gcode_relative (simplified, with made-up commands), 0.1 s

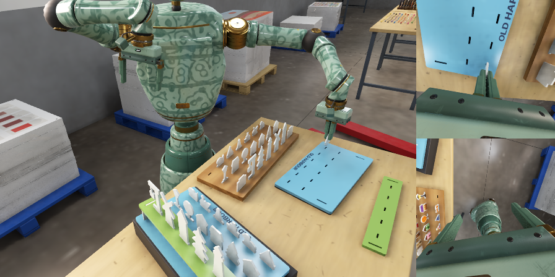R 438 -105 312, 2 -16 -99, -28 -95 15, 110. L 409 555 65, 0 1 -100, -72 -69 -1, 3. Base. Camera 1323 88 627, -86 1 -52, 3 100 -3

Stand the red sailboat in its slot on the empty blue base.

T2 G91 G1 X0.0 Y-0.3 Z-0.6 A0.0 B0.0 C0.0 S0.0
